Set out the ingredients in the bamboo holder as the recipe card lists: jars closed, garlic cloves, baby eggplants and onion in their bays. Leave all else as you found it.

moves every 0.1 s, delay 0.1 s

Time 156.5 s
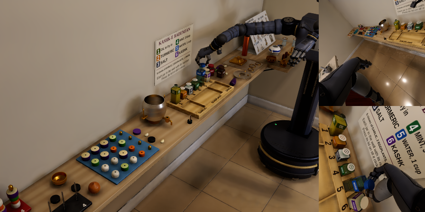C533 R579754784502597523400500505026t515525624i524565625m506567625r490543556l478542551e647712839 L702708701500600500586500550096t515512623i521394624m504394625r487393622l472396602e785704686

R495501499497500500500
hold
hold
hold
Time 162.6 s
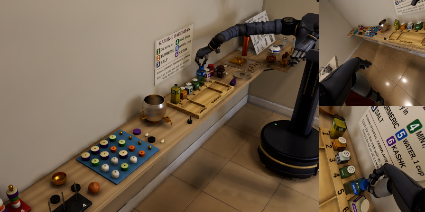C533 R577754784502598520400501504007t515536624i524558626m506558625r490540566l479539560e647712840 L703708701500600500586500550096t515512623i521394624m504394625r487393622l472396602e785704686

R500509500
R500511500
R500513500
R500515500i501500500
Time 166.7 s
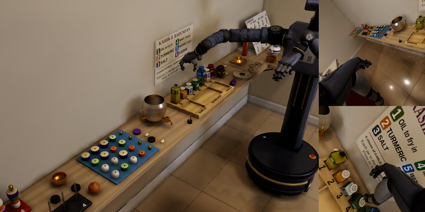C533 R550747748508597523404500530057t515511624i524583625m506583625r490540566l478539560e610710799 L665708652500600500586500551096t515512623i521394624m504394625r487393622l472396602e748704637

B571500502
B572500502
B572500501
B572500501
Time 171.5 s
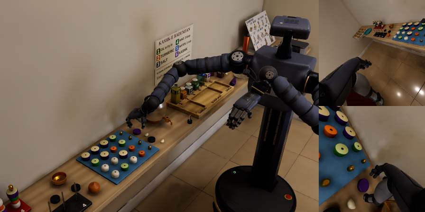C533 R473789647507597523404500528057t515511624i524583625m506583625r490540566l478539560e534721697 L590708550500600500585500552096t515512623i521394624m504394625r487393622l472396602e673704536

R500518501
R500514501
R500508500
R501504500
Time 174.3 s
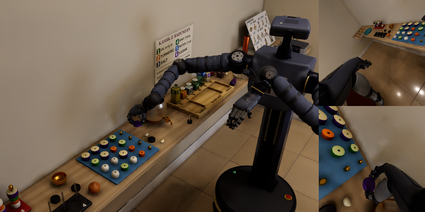C533 R474780648506597523404499528039t515520624i524575625m506574625r491541557l479540552e534719699 L590708550500600500585500552096t515512623i521394624m504394625r487393622l472396602e673704536

R505450505
R506451508500500500500t501525493r500502499l500501500
R512456516
R519463524
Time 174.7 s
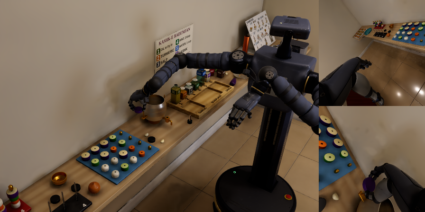C533 R476758651506597523404499528039t515520624i524574626m506574625r490543556l478542551e535712705 L590708550500600500585500552096t515512623i521394624m504394625r487393622l472396602e673704536

R525472531
R528480535
R531488538
R532492539
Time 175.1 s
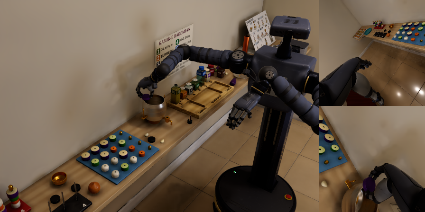C533 R488747666506597523404499528039t514520624i524574626m506574625r490543556l478542551e540704720 L590708550500600500585500552096t515512623i521394624m504394625r487393622l472396602e673704536

R531494539
R530495538
R526498532t503525494e531484531
R520502525e525490522
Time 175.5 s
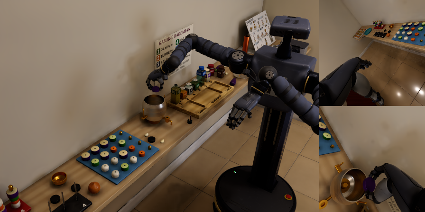C533 R501744683506597523404499528039t514520624i524574626m506574625r490543556l478542551e553695737 L590708550500600500585500552096t515512623i521394624m504394625r487393622l472396602e673704536

R512506515
R505508507
R502505502
hold
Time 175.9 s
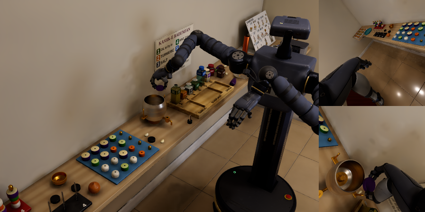C533 R506747689506597523404500528039t514520624i524574626m506574625r490543556l478542551e561692744 L590708550500600500585500552096t515512623i521394624m504394625r487393622l472396602e673704536

R500500500
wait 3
Rt504525493i498487497m500488497
R499500500
hold
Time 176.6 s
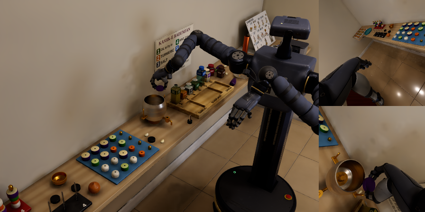C533 R506747689506597523404500528039t515520624i524574626m506574625r490543556l478542551e561691744 L590708550500600500585500552096t515512623i521394624m504394625r487393622l472396602e673704536

hold
hold
B498500500
B493500500
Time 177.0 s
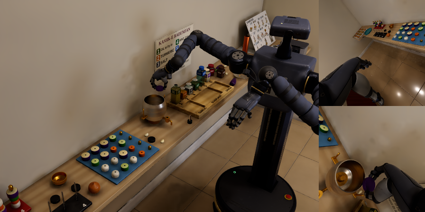C533 R505747689506597523404500528039t516520624i524574625m506574625r490543556l478542551e561692744 L590708550500600500585500552096t515512623i521394624m504394625r487393622l472396602e673704536

B485500500
B477500500
B470500499
B463500499
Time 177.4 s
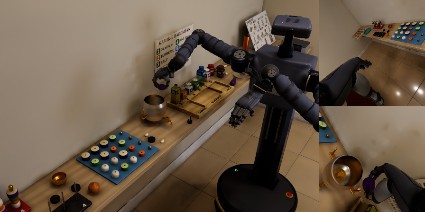C533 R510747695507597523404500528039t516520624i524574625m506574625r490543556l478542551e564692749 L594709555500600500585499552096t515512623i521394624m504394625r487393622l472396602e676704541

B456500499
B450500499
B445500499
Rt501525494 B440500499
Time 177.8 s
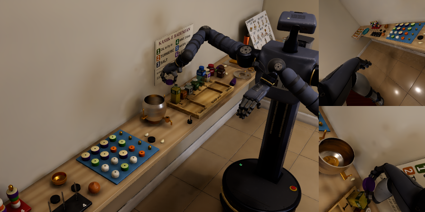C533 R522747711507597523404500528039t516520624i524574625m506574625r490543556l478542551e576692764 L606709572500600500585500552096t515512623i521394624m504394625r487393622l472396602e687704556

B436500498
B434500498
B432500499
B431500499
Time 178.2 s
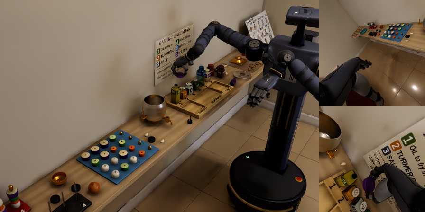C533 R540747735507597523404500529039t515520624i524574625m506574625r490543556l478542551e593692787 L623708596500600500586500552096t515512623i521394624m504394625r487393622l472396602e704704578

B430500499
B431500498
B433500498
B435500499
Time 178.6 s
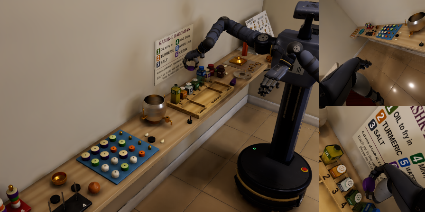C533 R559747760507597523404500529039t515520624i524574625m506574625r490543556l478542551e612692812 L642708621500600500586500551096t515512623i521394624m504394625r487393622l472396602e722704603

B438500499
B443500499
B448500499
B453500499
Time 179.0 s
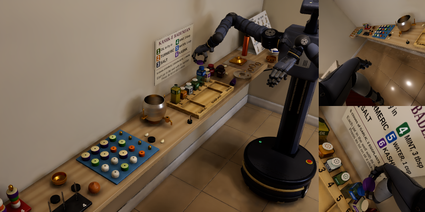C533 R575747782507597523404500529039t515520624i524574625m506574625r490543556l478542551e630691834 L658708642500600500586500551096t515512623i521394624m504394625r487393622l472396602e739704625

B459500499
B466500499
B473500499
B481500500
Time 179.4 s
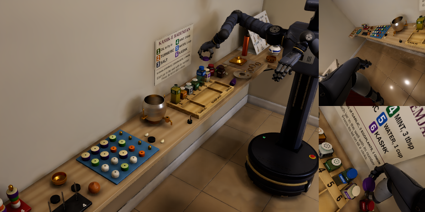C533 R586747796507597523404500530039t515520624i524574625m506574625r490543556l478542551e641691849 L668708656500600500586500551096t515512623i521394624m504394625r487393622l472396602e750704640

B488500500
hold
hold
hold
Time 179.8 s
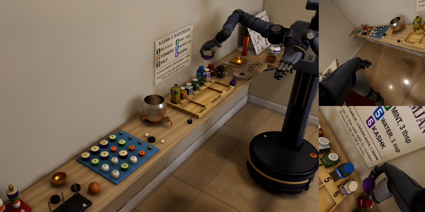C533 R589747800507597523405500530039t515520624i524574625m506574625r490543556l478542551e645691854 L670708659500600500586500551096t515512623i521394624m504394625r487393622l472396602e753704644

hold
hold
R501502500
R501513499
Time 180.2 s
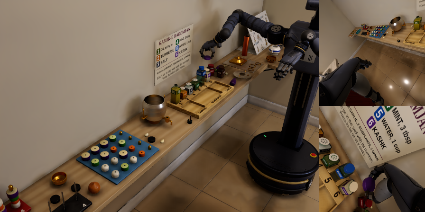C533 R588747800507597523405500530039t515520624i524574625m506574625r490543556l478542551e645692854 L670708659500600500586500551096t515512623i521394624m504394625r487393622l472396602e753704644

R501525497500499500500
R501532496
R501533496500499500500
R501524498
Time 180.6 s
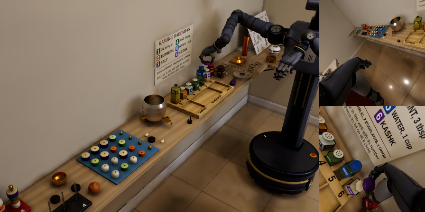C533 R589758798507597523404500529039t515520624i524574625m506574625r490543556l478542551e643692852 L670708659500600500586500551096t515512623i521394624m504394625r487393622l472396602e753704644

R501514499
R501508499
R500504499
R500502499
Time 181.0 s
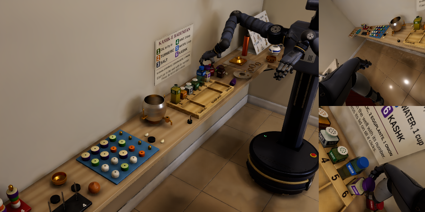C533 R589765798507597523404500528039t515520624i524574625m506574625r490543556l478542551e641692851 L670708659500600500586500551096t515512623i521394624m504394625r487393622l472396602e753704644

hold
R500501500
hold
hold
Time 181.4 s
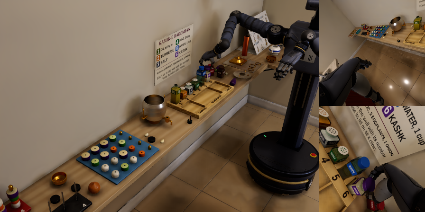C533 R589765798507597523404500528039t515520624i524574625m506574625r490543556l478542551e641693850 L670708659500600500586500551096t515512623i521394624m504394625r487393622l472396602e753704644

hold
hold
hold
R501499501
hold
R501500500
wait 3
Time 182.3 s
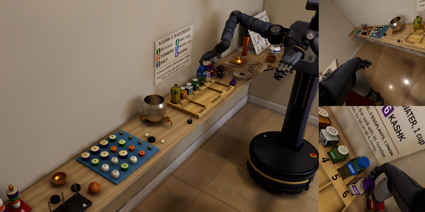C533 R589765798507597523404500528039t515520624i524574625m506574625r490543556l478542551e641692850 L670708659500600500586500551096t515512623i521394624m504394625r487393622l472396602e753704644

R500502501498500500500
R500504502496500501500
R501505503496500501500
R501505501t503525493m499489497
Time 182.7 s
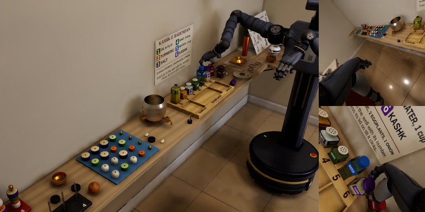C533 R589766798506598520404500528039t515520624i524574625m506574625r490543556l478542551e642692851 L670708659500600500586500551096t515512623i521394624m504394625r487393622l472396602e753704644

R500505500499500500500
R500506500
R500506500
R500504500
